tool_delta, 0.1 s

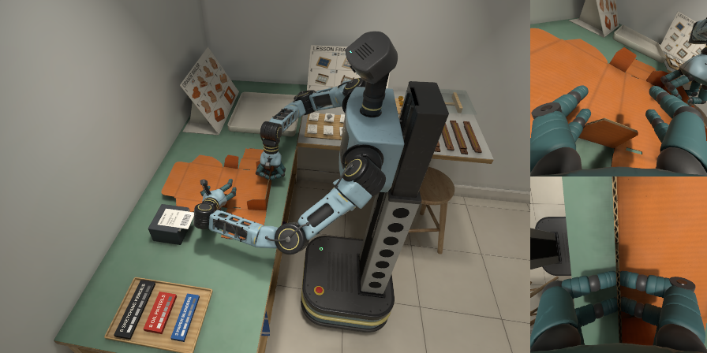R -8 1003 1048, -4 98 -20, -99 0 16, 0, tips 19 -6 106, 19 6 106, -19 6 106, -19 -6 105. L -200 953 950, 13 36 92, 94 -35 1, 80, tips 19 48 131, 19 -48 131, -19 -49 131, -19 48 131. Base. Camera 1027, -2 68 73, 100 3 0

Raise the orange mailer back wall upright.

R498501511501500501500t500511493i500486487m500484488r500515488 L505513495498505500500t500500500i500500500m500501500r500500500 B500500500
